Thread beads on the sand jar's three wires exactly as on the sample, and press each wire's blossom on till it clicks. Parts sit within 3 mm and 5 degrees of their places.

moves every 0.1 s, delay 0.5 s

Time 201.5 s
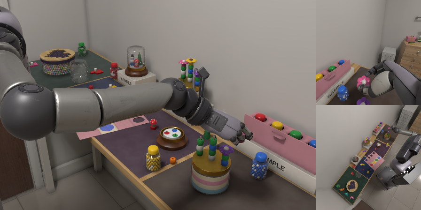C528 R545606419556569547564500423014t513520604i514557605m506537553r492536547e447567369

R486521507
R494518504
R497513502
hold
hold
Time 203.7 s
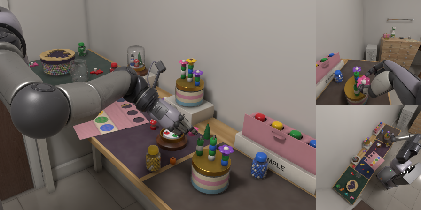C528 R518611430567569529540500408014t513520604i514557605m506537553r492536547e451568372

R513502504508499508500
R507503503505500505500
R503505502
R501506501
R500507501
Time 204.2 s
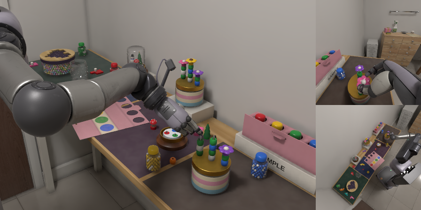C528 R523612431559572536540513409015t514520604i514557605m506537553r492536547e451567373

R499506501
R499505501
R499504501t501513497i501490498
R499503501t500505499i500496499
R499502501t500499500i500501500
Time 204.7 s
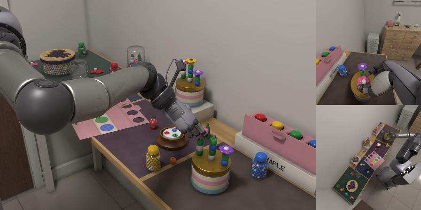C528 R525614432556573539539519410015t514520604i514557605m506537553r492536547e452566373

Rt500497500i500502500
Rt500496500i500503500
Rt500495500i500504500
R500500501t500486500i500512500m500499504r500499504
Rt500486500i500513500m500500505
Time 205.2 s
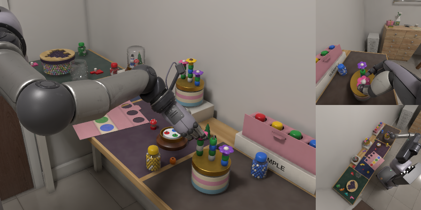C528 R525615431556573539539519410015t513520604i513558605m506537553r492536547e452567373

Rt499489500i499511500m500500505r500499505
Rt499495500m500500505r500499504
Rm500500504r500499504
Rm500500503
R498499503
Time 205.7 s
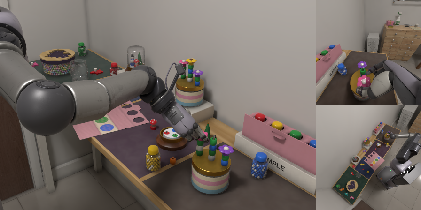C528 R525616432556573539539519410032t514508605i513570605m506537556r492535550e453567373

R497498504
hold
R498498503
R499497502
R499495501m500500501
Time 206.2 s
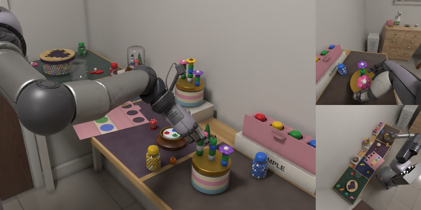C528 R525616432556573539539519410040t513503605i512575605m506537561r492534555e453567373

R500492501
R499490501
R500489501
R499489501
R500491501
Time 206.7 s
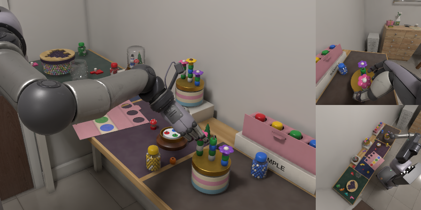C528 R525615432556573539539519410040t513503605i512575605m506537562r492534555e453567374

R499493501t500503500i500495500
Rt500511500i500487500
R499499500
Rt500510500i500488500
R500502501t500509500i500488500
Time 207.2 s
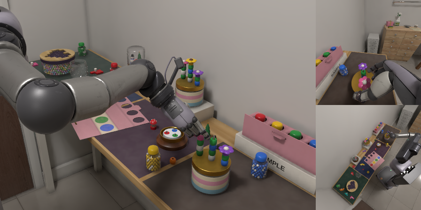C528 R525612432556573540539519410040t513503605i512575605m506537563r492534555e453566373

R500502501t500508500i501488500
R500502501t500510500i500495500
Rt500511500i501495500
R499502501t500504499i500495499m500500499
R499502501t500502500i500497500m499500500
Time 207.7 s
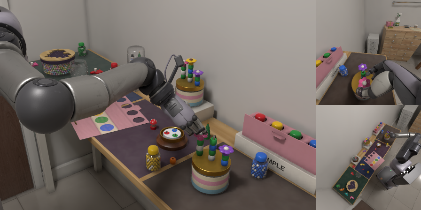C528 R524611432556573539539519410022t513514605i512561605m506537563r492534555e452566373

R499503501t500503499i500497499
R500503501t501510497i501493497m500500498r500500499
R500503501t500502500i500499500m500499500r500500501
R499503501t501505499i501495499m500500499r500500499
R499505501t501508497i502491497m500500497r500500498
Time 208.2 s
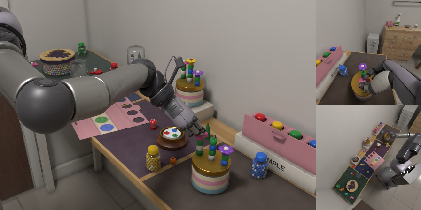C528 R525612432556573539539519410004t513526604i513549605m505537562r492534555e453566373

R499506501t499498501i499504501m500500501r500500501
R499508501i498507502r500500501
R499510502i498508502
R499510501t500498501i498507502
R499511501
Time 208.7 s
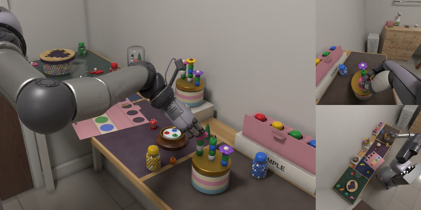C528 R525613432556573539539519410000t513532603i514544604m505537561r492534555e453566374

Ri498507502
Ri498508502
Ri497509502
Ri497510502
Ri497511502
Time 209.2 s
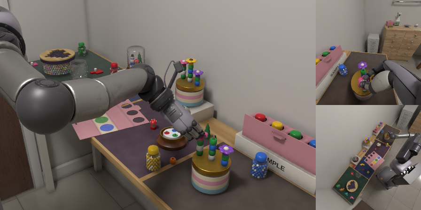C528 R525614432557572539539518410000t512529605i514547605m505536563r492534555e453567374

R499508502t500497500i496515502
R499503502t500495500i495518502
R499496502i495519502
R496491498i495519502
R491487496500500501500i495518501
R485486504500498500500i496513500
R478486518500496500500t500496499i499504499
R475491536499491499500t500487499i501502499
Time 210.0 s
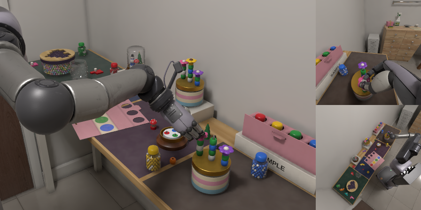C528 R525614433557572540540518410004t512526605i513549604m505536563r492534555e453567374

R475497552499487499500t500486500
R477504562499483499500
R478508567499480499500i501500500
R476510568499478498500
R475510568499476498500
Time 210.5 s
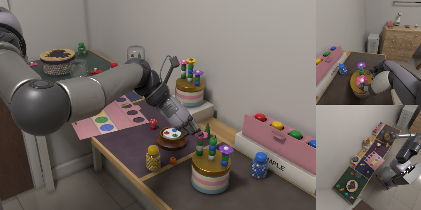C528 R520610434555573541541519411017t512522604i511568605m505536563r492534555e452566373

R472511566499475497500
R471511564499475497500
R469511561499475497500
R467511559499475498500
R466510556499475498500
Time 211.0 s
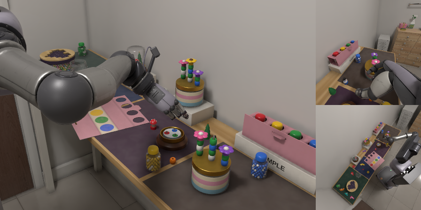C528 R511612455547572551559517421030t512510605i512569605m505536563r492534555e460565380

R465510554500475498500
R464510552500475497500e511525525
R462510550500475497500
R461510549501475497500
R460510548501475497500
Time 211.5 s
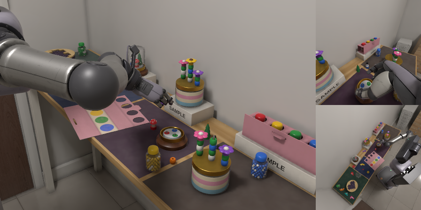C528 R499616480531572562582513444030t512510605i512569605m505536563r492534555e470565394

R459510547501475498500
R457510546501475498500e507511533
R455510545501475498500
R453510544501475497500
R450511543501475498500
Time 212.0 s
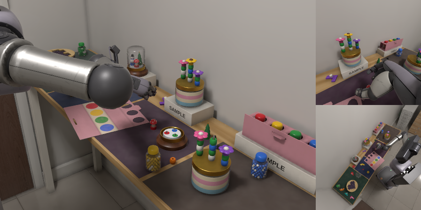C528 R483620502509571570597509478030t512510605i512569605m505536563r492534555e476572407

R448511542501474498500
R445511541502475498500e500512539
R442510539502475498500e497514541
R438511537502476498500
R437512536502476498500
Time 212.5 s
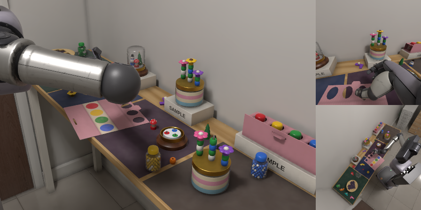C528 R467624517490570570599507508030t512510605i512569605m505536563r492534555e478575418

R437513534502478498500
R440514533502480499500
R447515529502483499500
R456516526501486499500e485517533
R467517521501491500500e486518525
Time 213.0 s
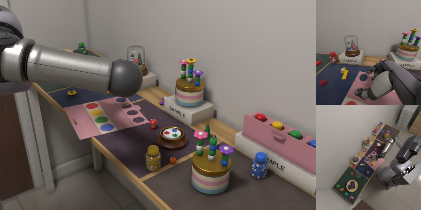C528 R445628532469570565592503540030t512510605i512569605m505536563r492534555e477580434

R478517516
R486515511
R491511507500499500500
R495507504
hold
